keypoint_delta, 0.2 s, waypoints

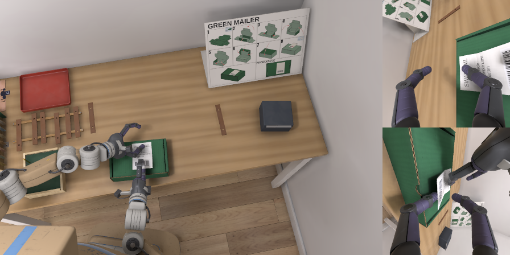R -181 1329 338, -1 46 89, -5 -88 46, 27, tips 0 -24 146, 0 19 146. L -197 1332 454, 61 60 52, 16 55 -82, 62, tips 0 40 145, 0 -38 147. Base. Camera 1438, 0 94 35, 100 0 0

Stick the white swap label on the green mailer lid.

R510501469500496502500505498t500506499i500500500 L500510499498513486494491516t500517500i500500500 B500500499
